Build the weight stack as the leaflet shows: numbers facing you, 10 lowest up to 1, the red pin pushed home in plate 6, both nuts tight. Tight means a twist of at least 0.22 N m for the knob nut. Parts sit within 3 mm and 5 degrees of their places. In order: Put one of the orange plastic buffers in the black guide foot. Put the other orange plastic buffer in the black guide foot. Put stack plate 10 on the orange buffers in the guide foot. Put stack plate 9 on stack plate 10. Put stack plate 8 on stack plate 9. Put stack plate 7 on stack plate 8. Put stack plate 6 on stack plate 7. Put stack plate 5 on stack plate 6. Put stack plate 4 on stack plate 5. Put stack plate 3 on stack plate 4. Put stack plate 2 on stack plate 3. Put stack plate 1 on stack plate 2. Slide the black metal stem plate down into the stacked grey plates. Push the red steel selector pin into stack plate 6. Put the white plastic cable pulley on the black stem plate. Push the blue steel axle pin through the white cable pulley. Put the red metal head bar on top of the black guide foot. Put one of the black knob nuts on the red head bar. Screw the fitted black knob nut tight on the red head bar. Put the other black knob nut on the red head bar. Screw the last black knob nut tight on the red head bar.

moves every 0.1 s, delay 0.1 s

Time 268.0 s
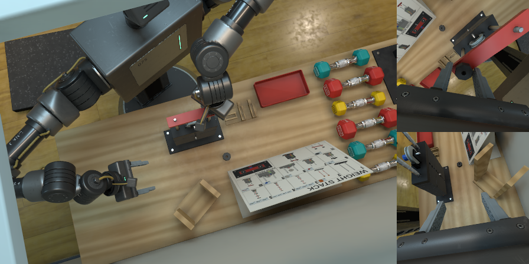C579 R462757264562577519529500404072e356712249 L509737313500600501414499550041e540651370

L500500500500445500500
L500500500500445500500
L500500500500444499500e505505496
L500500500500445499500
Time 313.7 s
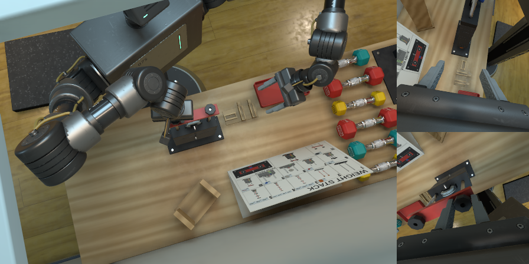C579 R482737305500600500400500504033e428656269 L553757326439577482470499596072e593689406

R500500498499555500500
R500500498500556500500e501500501
R500500498500555500500
R499500498500556500500
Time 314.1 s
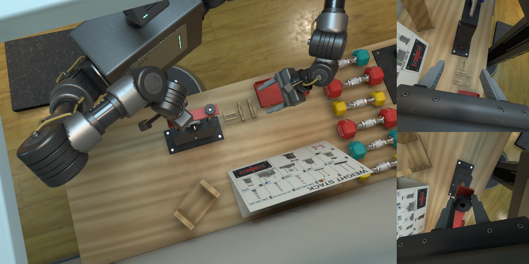C579 R482737305500600500432500573033e429657269 L553757326439577482470499596072e593689406

R499500498500555500500
R499500498500551500510e500500500
R499500498500534500508
hold
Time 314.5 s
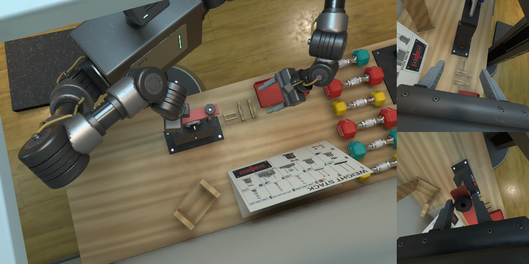C579 R482737305500600500499500600043e429658268 L553757326439577482470499596072e593689406

hold
R500499501500496500500
R500499501500478500500
R500500500500458500500
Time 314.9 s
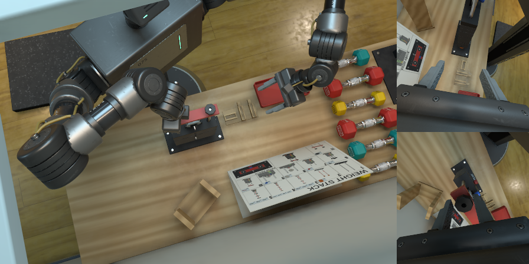C579 R482737304500600500499500600041e429657268 L553757326439577482471499596072e593689406

R500500500500447500500e500498503
R500500500500445500500
R500500500500445500500
R500500500500444500500e499498503
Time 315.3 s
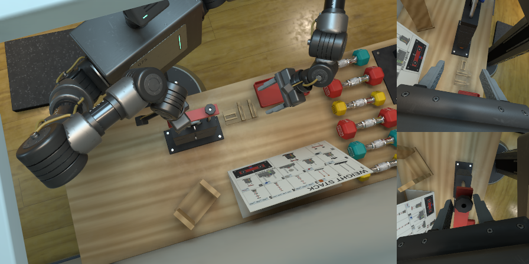C579 R482737304500600500433500574041e429657269 L553757326439577482470499596072e593689406

R500500500500444500500
R500500500500445500500
R500500500500445500500
R500500500500445500500e498497503
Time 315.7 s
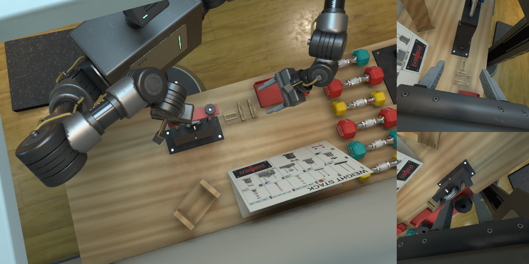C579 R482737304500600500400500504041e428657269 L553757326439577482470499596072e593689406

R500500500500445500500
R499499501500445500500
R499499501500444500500
R500500500500445500500e497498502
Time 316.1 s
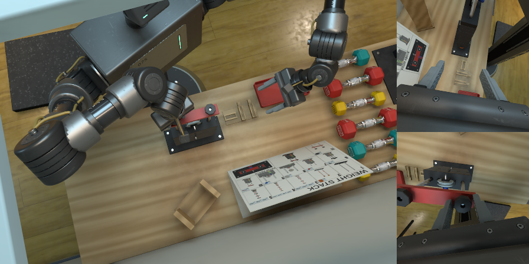C579 R482737305500600500426500433041e428656270 L553757326439577482470499596072e593689406

R500501499500444500500
R500500500500445500500
R500499500500444500500
R500499500500446500500e497498501
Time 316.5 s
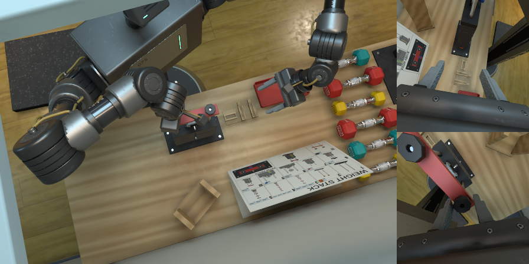C579 R482737305500600500496500400041e427656270 L553757326439577482470499596072e593689406

R500500500501446500500
R500500500501445500500
R500500500500445500500e498498502
R500500500500445500500
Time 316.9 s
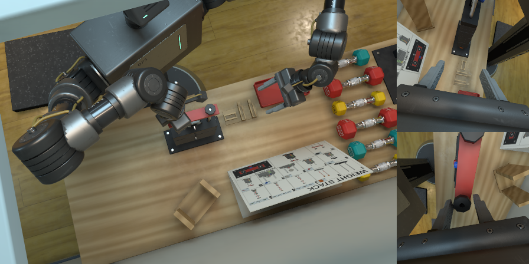C579 R482737304500600501568500426041e427656270 L553757326439577482470499596072e593689406

R499500501500445500500
R499500500500445500500e499498501
R500500499500444500500
R500500500500444500500
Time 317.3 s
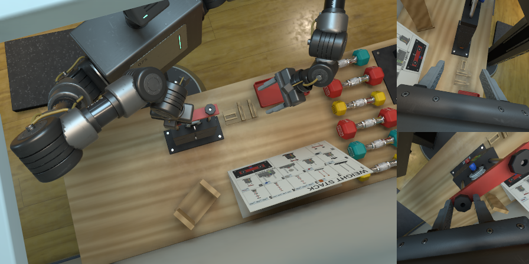C579 R482737304500600500600500495041e427655271 L553757326439577482470499596072e593689406

R500500501500445500500e499498503
R500500500500448500500
R500500500500466500500
hold
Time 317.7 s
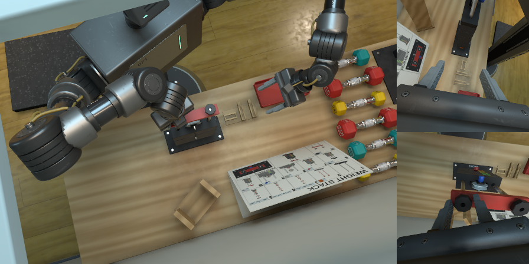C579 R482737305500600500577500564041e426654272 L553757326439577482471499596072e593689406

hold
R500500500500500500460
hold
hold
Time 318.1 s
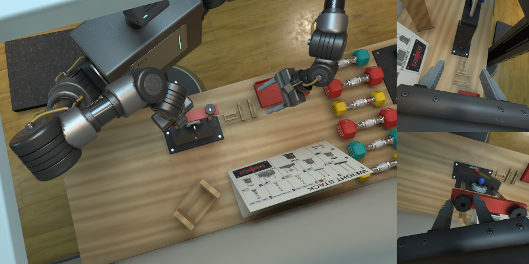C579 R482737304500600500573500568039e426654272 L553757326439577482470499596072e593689406

hold
hold
hold
R499499500500522500500
R499499500500544500500e499500500
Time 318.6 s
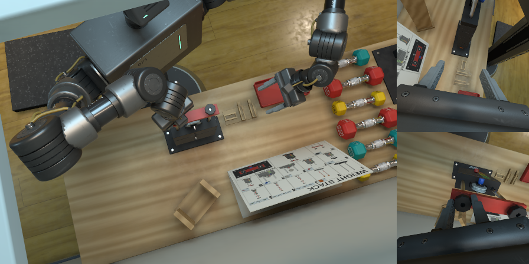C579 R482737305500600500575500566032e426654272 L553757326439577482470499596072e593689406

R499499500500555500500
R499499500500555500500
R500499500500556500500e500501499
R500499500500555500500
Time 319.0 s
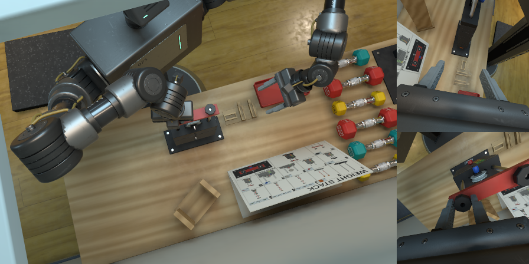C579 R482737305500600500600500496032e427655271 L553757326439577482470499596072e593689406

R500499500500555500500
R500499500500555500500e500500499
R501499500500556500500
R501499500500555500500
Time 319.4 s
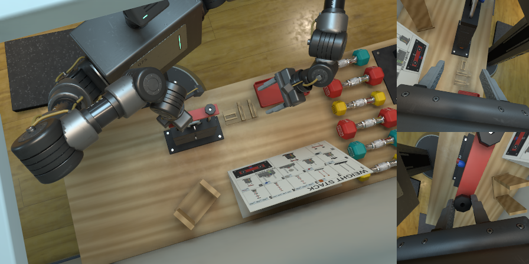C579 R482737305500600500568500427032e427655271 L553757326439577482470499596072e593689406

R501499499500555500500e500500500
R501499499500555500500
R501499499500555500500
R501499499500556500500e500500500
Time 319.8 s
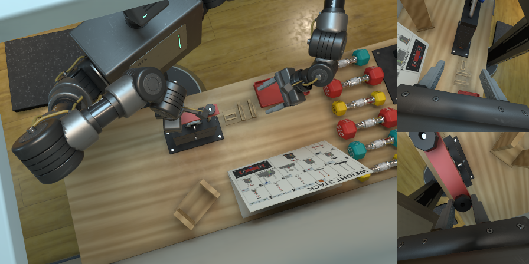C579 R482737305500600500496500400032e427656270 L553757326439577482471499596072e593689406

R501499498500555500500
R501499498499555500500
R501499498499556500500e501500500
R501499498499556500500
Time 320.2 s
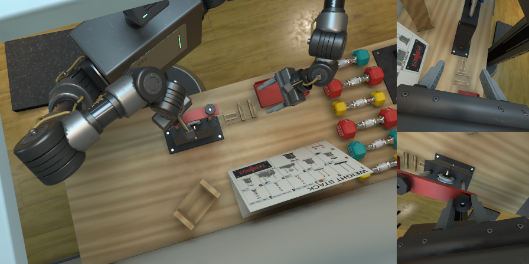C579 R482738305500600500427500431032e428656269 L553757326439577482470499596072e593689406

R501499498499556500500
R501499497499555500500e500499501
R500499497499555500500
R500499497499556500500
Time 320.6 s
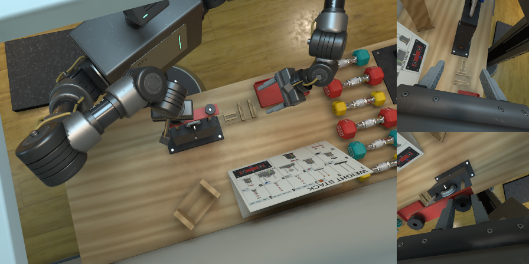C579 R482738305500600500400500503032e428657269 L553757326439577482470499596072e593689406

R500499497499556500500e501499501
R499499497499556500500
R499499497500555500500
R499499498500555500500e500500500
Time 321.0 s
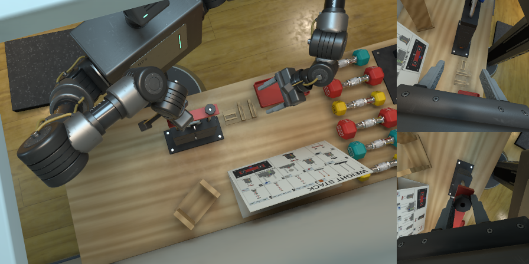C579 R482738305500600500432500573032e429657269 L553757326439577482470499596072e593689406

R499499498500555500500
R499499498500551500510
R499499498500533501509
R499499498500514501500
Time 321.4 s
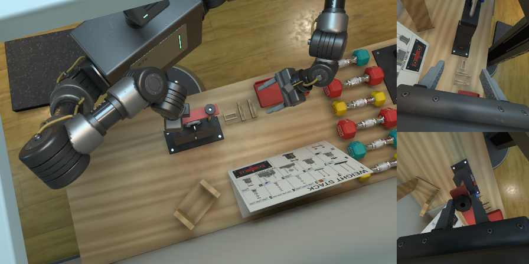C579 R482738305500600500498500600034e429658268 L553757326439577482470499596072e593689406

R499500500
R499501501500496500500
R500500501500477500500e497498503
R500500500500457500500
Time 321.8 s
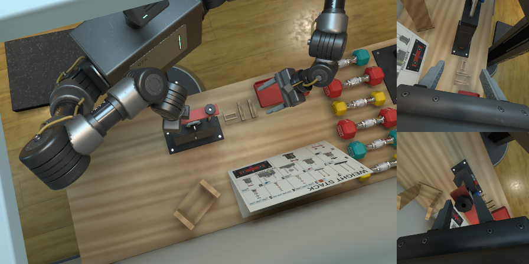C579 R482738305499600500499500600041e430658268 L553757326439577482471499596072e593689406

R500500500500445500500
R500500500500443500500e499497502
R500500499500444500500
R500499500500442500500
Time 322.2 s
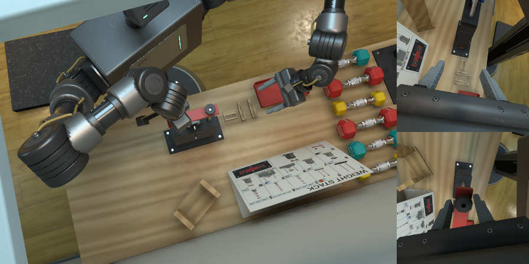C579 R482738304499600500431500573041e429657269 L553757326439577482470499596072e593689406

R499500500500442500500e498499501
R500500500500443500500
R500500500500443500500
R500499500500443500500e498498502
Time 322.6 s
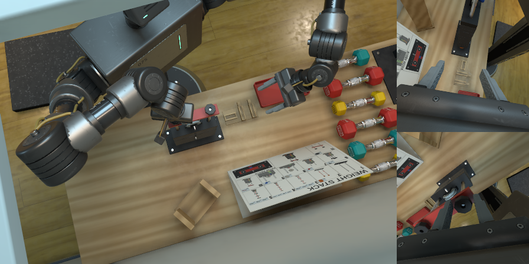C579 R482738304500600499400500499041e428656269 L553757326439577482470499596072e593689406

R500500500500444500500
R500500500500443500500
R499500500500443500500e498499501
R500500500501443500500
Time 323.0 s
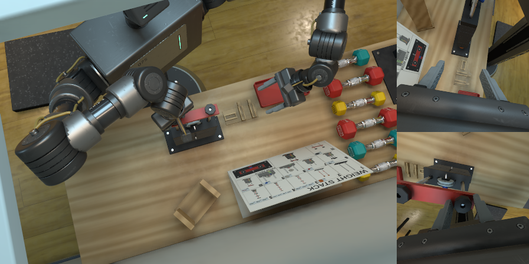C579 R482738304500600499432500427041e428656270 L553757326439577482470499596072e593689406

R500500500501444500500e497498502
R500500500500443500500
R500499500500442500500
R500499501500443500500
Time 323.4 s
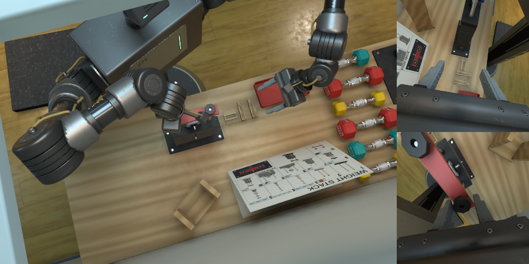C579 R482738304500600500506500400041e427655270 L553757326439577482470499596072e593689406

R500500500500443500500e498498502
R499500500500443500500
R499500500500443500500
R500500500500443500500e499499501
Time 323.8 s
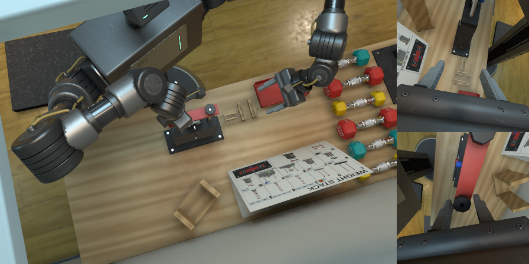C579 R482737305500600500576500435041e427655271 L553757326439577482470499596072e593689406

R500500500500443500500
R500500500500442500500
R500500500500443500500e499498502
R500500500500446500500
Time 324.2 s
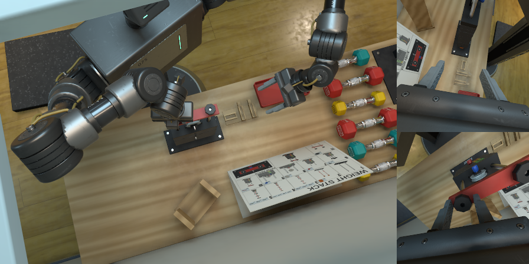C579 R482738305500600500599500511041e427655271 L553757326439577482470499596072e593689406

R500499500500465500500
hold
R500500500
R500500500500500500460
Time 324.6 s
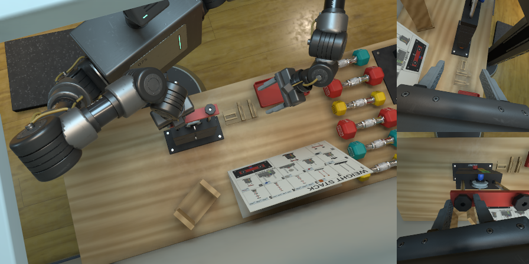C579 R482737304500600500587500550041e426654272 L553757326439577482470499596072e593689406

hold
hold
R499500500
hold
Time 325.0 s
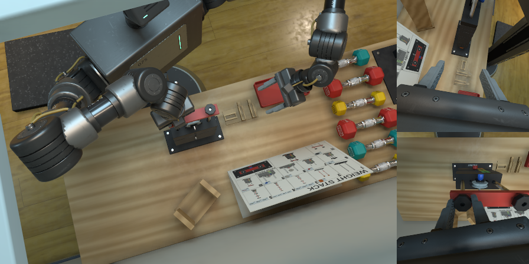C579 R482737304500600500587500550032e427654272 L553757326439577482470499596072e593689406

hold
R499500500500521500500
R499500500500542500500e501500500
R499500500500553500500
R500500500500554500500
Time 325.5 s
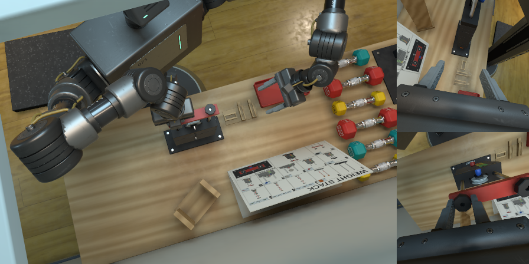C579 R482738304500600500599500515032e427655271 L553757326439577482470499596072e593689406

R500500500500554500500e500501499
R500500500500553500500
R500500500500553500500
R501500500500553500500e500501499
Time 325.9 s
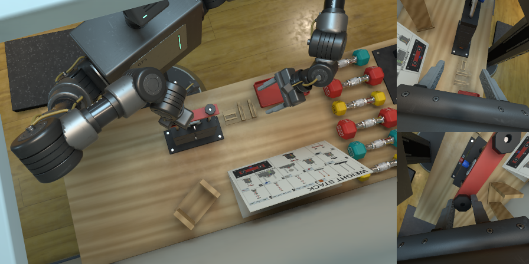C579 R482738304500600500582500443032e427655271 L553757326439577482471499596072e593689406

R501500500500553500500
R501500500500553500500
R501500499500553500500e501500499
R502500499500554500500
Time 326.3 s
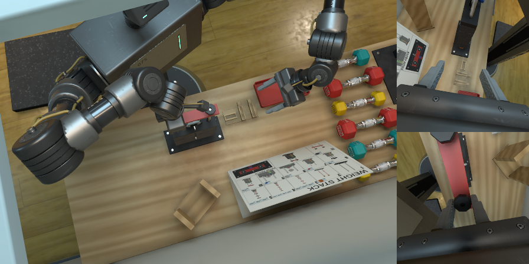C579 R482738305500600500521500402032e427656270 L553757326439577482470499596072e593689406

R502500499500554500500
R502500498500553499500e500500500
R502500498500553499500
R502500498500551499500
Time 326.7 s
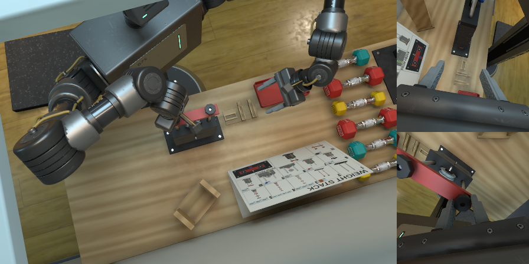C579 R482738305500600500448500414032e428656270 L553757326439577482470499596072e593689406

R501500498500540500500
R501500497500527500500
R501500497500521500500
R501500497499519500500e498498502
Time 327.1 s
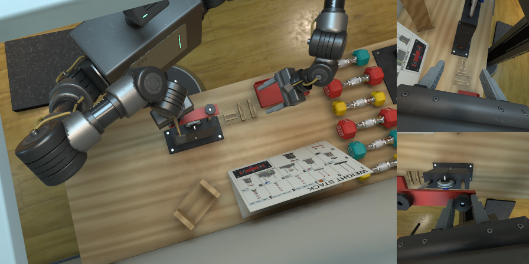C579 R482738305500600500413500451032e428656269 L553757326439577482470499596072e593689406

R501500497499519500500
R501500497499519500500
R501500497499519500500
R500500497499518500500
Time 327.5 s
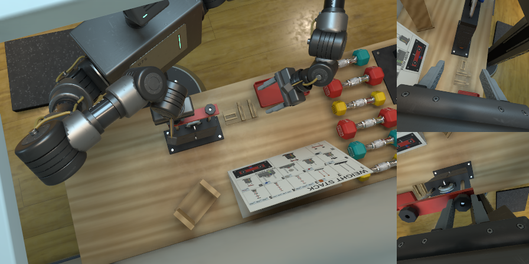C579 R482738305500600500403500476032e428656269 L553757326439577482470499596072e593689406

R500500497499518500500
R500500497499519500500
R500500497499519500500
R500500497499518500500
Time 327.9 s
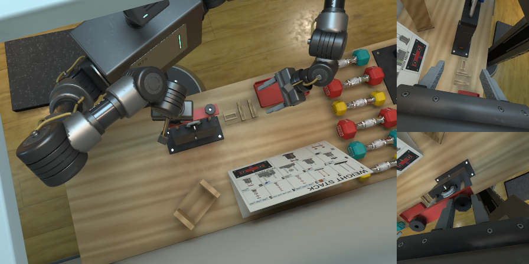C579 R482738305500600500400500502032e428657269 L553757326439577482470499596072e593689406

R500500497499518500500e499497503
R500500497499519500500
R500500497499519500500
R500500497499518500500
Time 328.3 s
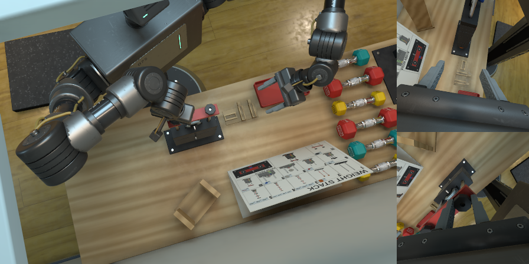C579 R482738305500600500404500528032e428657269 L553757326439577482470499596072e593689406

R500500499500496500500
hold
hold
hold
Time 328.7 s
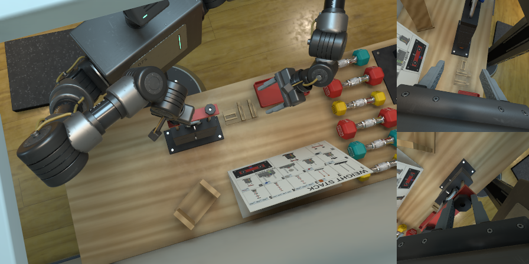C579 R482738305500600500404500528032e429657269 L553757326439577482471499596072e593689406

hold
R500500499500504500500
R500500499500509500500
R500500499500512500500
R500500499500512500500
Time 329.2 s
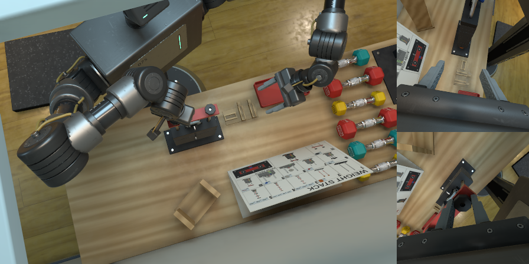C579 R482738305500600500406500535032e429657269 L553757326439577482470499596072e593689406

R500500499500508500500
R500500499500504500500
hold
hold
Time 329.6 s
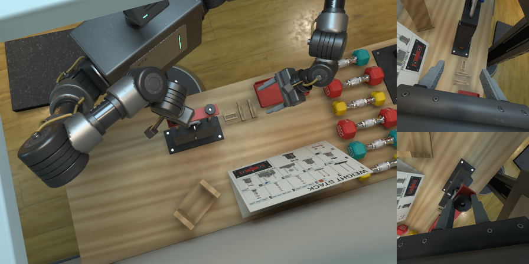C579 R482738305500600500409500543032e429657269 L553757326439577482470499596072e593689406

R500500499500501500518
hold
hold
hold
hold
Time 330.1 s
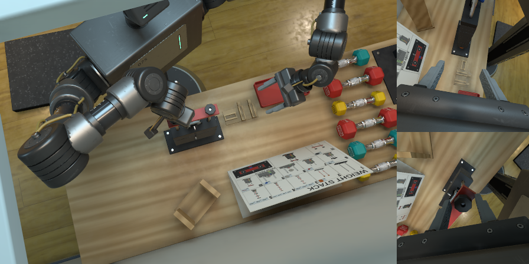C579 R482738305500600500410500543051e429657269 L553757326439577482470499596072e593689406

hold
R499495501
R499487501
R499475500e486488512
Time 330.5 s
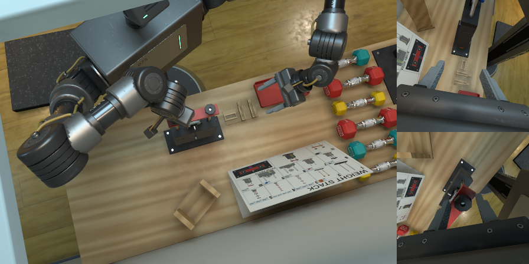C579 R482736305500600500410500543050e429657269 L553757326439577482470499596072e593689406

R496463499
R487460498
R474467497
R459482494500500500529
